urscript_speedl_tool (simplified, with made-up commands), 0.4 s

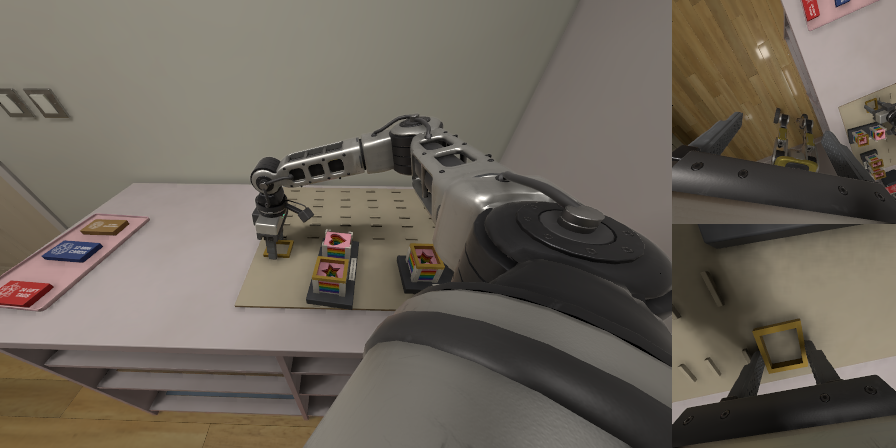R -159 429 419, -10 99 1, -6 0 -100, 55. L -470 -26 41, 0 100 0, 64 0 77, 110. Base. Head -50 40. Camera 1314, 0 64 76, 100 0 0

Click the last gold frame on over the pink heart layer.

right: speedl(in_tool([0.043, 0.005, -0.105, 0.01, 0.02, 0.04]), a=5)
right: rq_move(154)
left: speedl(in_tool([0.000, 0.000, 0.000, 0.00, 0.00, 0.00]), a=5)
left: rq_move(0)
set_base([0.000, 0.000, 0.000])
set_head([0.00, 0.00])
